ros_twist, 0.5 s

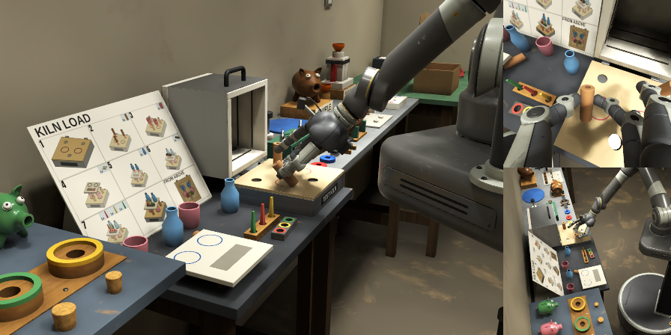R 630 14 100, 44 56 -70, 79 -61 1, 20, tips 0 -23 175, 30 94 177, 0 20 177, -30 95 177. Base. Camera -431 701 534, 83 -46 -32, -49 -87 0

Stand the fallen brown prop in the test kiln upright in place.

twist: {linear: {x: -0.018, y: -0.022, z: 0.003}, angular: {x: 0.45, y: -0.35, z: 0.00}}
gripper: {position: 0.005}
thumb: {thumb_x: 0.000, thumb_y: 0.000, thumb_z: 0.000}
index: {index_x: 0.000, index_y: 0.000, index_z: 0.000}
middle: {middle_x: 0.000, middle_y: 0.000, middle_z: 0.000}
ring: {ring_x: 0.000, ring_y: 0.000, ring_z: 0.000}
cmd_vel: {linear: {x: 0.000, y: 0.000}, angular: {z: 0.000}}
